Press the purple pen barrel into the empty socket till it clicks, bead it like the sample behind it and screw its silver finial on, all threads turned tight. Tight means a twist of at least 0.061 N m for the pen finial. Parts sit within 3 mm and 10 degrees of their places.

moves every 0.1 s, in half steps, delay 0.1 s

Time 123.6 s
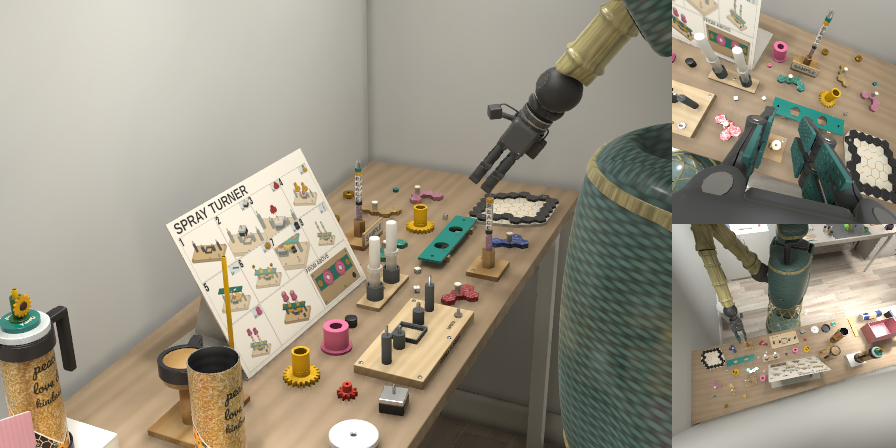C524 R570674696448582524542500591032e664534641

R473498591500514500500e446512526
R462520607500516500500
R458518605500518500500
R462514603501518502500
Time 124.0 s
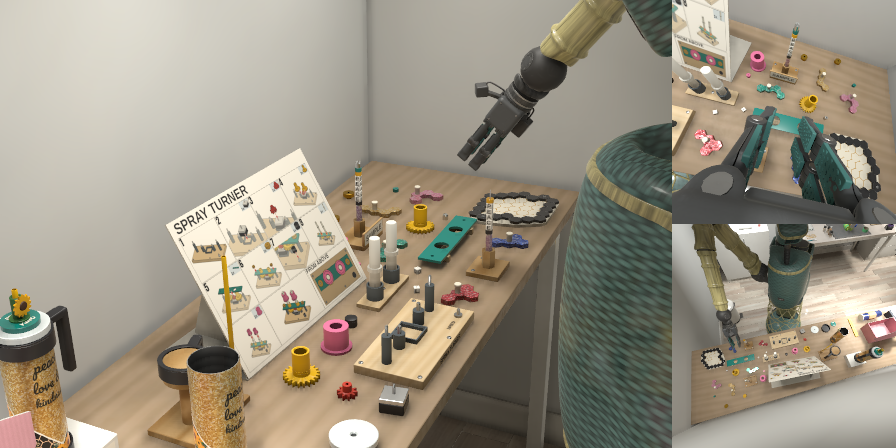C524 R564670713451582528550500587032e655534642

R464514603503518501500
R464518606502518499500
R463518604500518500500
R460516604503518501500
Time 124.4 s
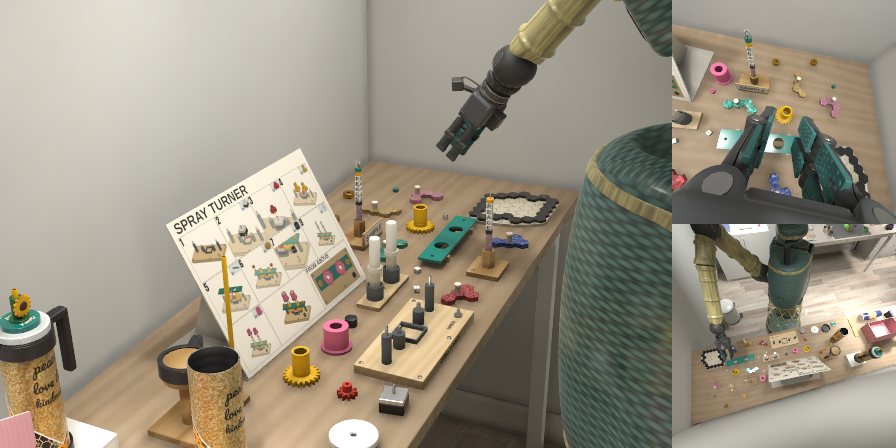C524 R557673736455582534561500579032e638541651

R464516606503518501500e425546538
R463516604503518501500
R463518604503518501500
R463518604503518501500
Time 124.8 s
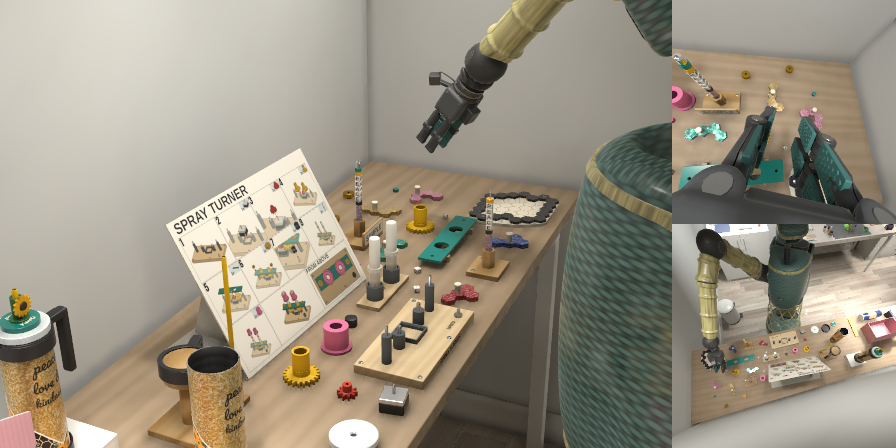C524 R549676758460582540571500571032e620550658

R463518604500518500500
R463518604500516500500
R463524602503516501500
R464534599503518501500e434592538
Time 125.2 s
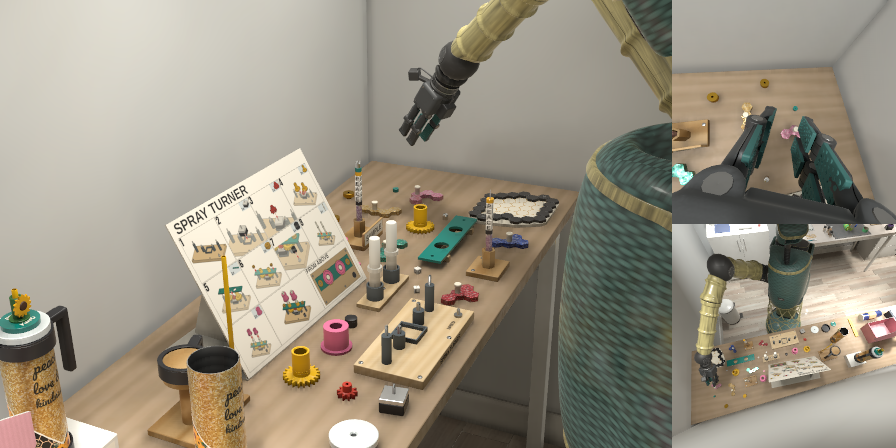C524 R541680781465583544579500562032e602565664

R467548592503516501500e441602541
R472560578503514501500e451598539
R479566562503510501500
R486572543503508501500
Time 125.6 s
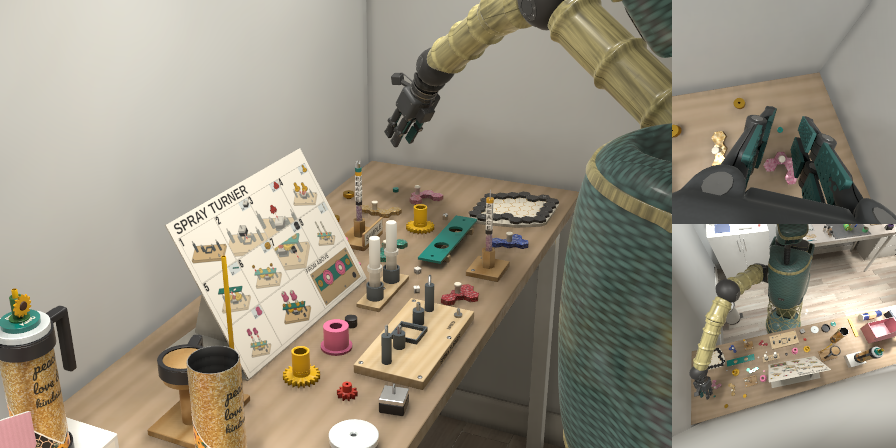C524 R534689800470583548585500552032e589586673

R491580531503506501500
R493584519
R496582509
R501564502
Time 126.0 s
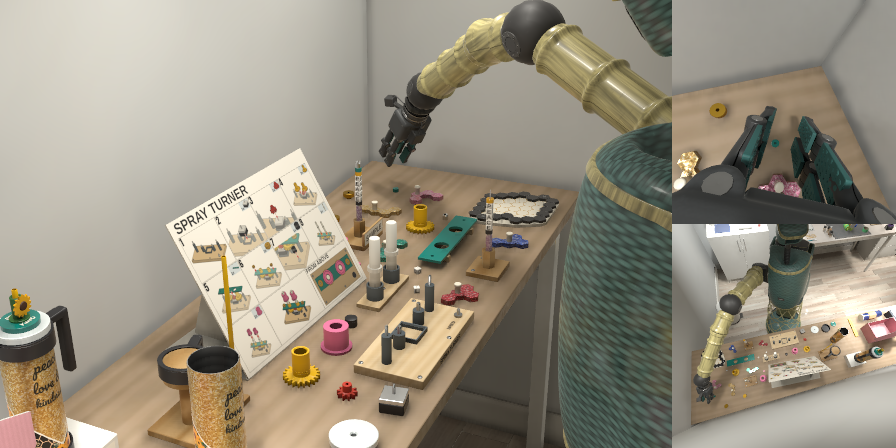C524 R531705808472582550587500549032e585602679

R502542499
R501520497
R500510500500502500500
hold
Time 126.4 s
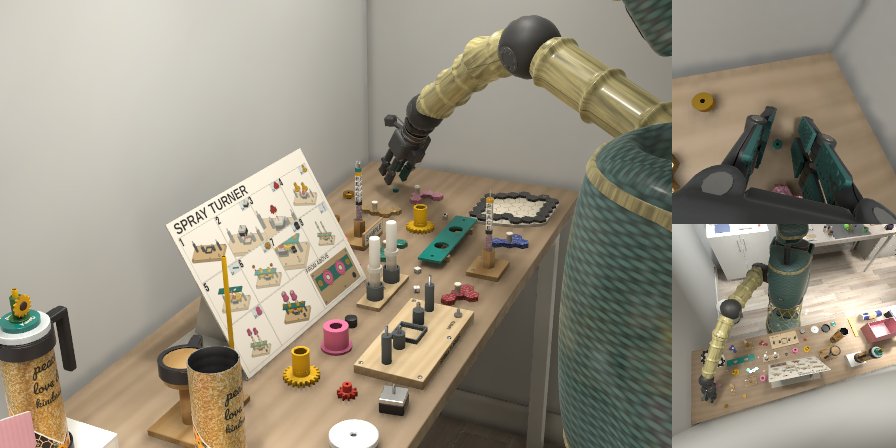C524 R531716808472582550587500549032e584608682

hold
hold
hold
R497510499500500500495
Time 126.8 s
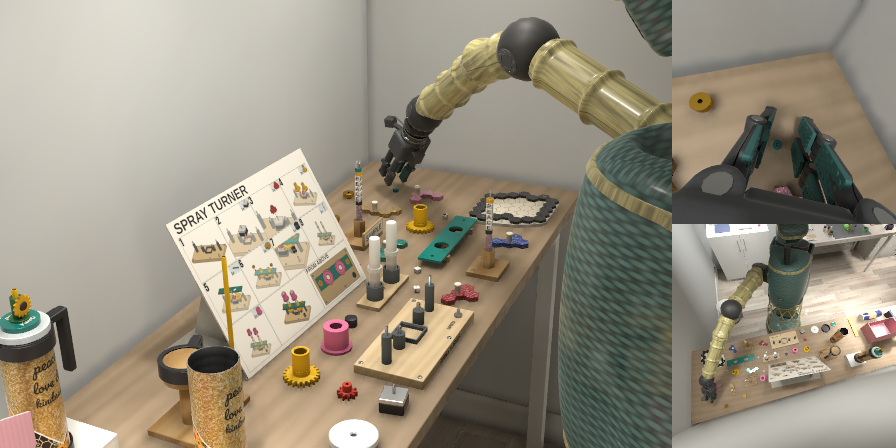C524 R531716808473582550588500548032e584609682

R497522502
R497524502
R498514501
R497508499
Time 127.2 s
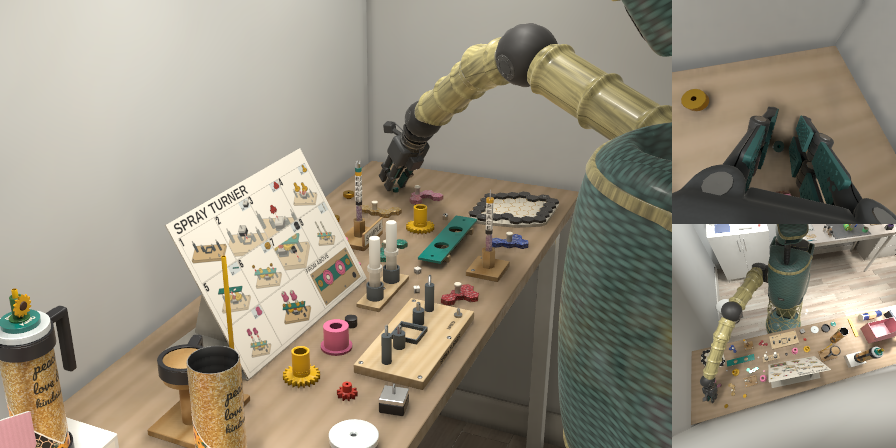C524 R531720809473582550588500548027e583612682

R499508498
R500508500
hold
R500504500500500500490
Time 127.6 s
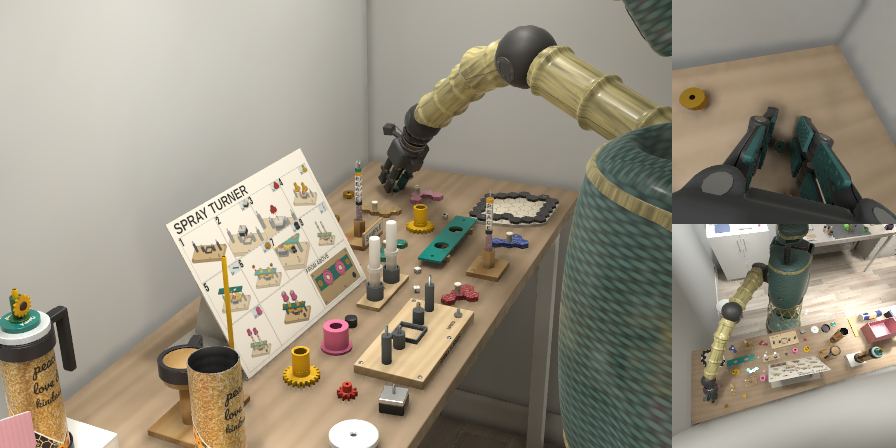C524 R530721808472582550588500548027e583613683

R500504500500500500490
R500504500500500500476
hold
hold
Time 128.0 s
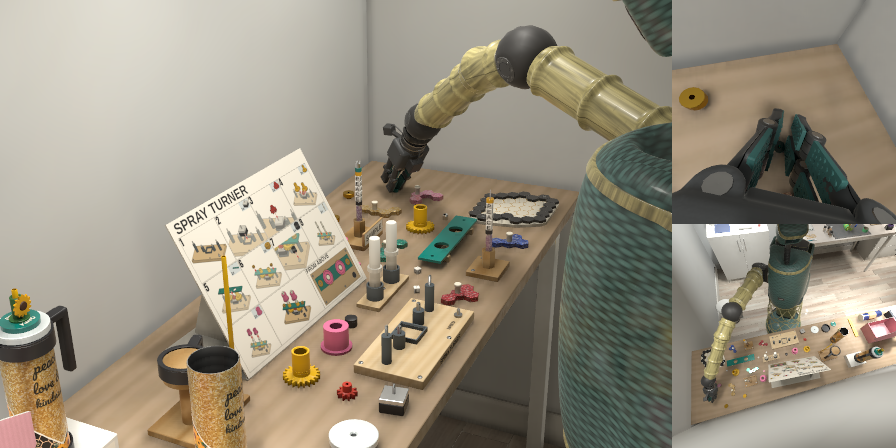C524 R530721809472582550588500548013e583613683

hold
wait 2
R500478500
R500450500
R502416496500498500500
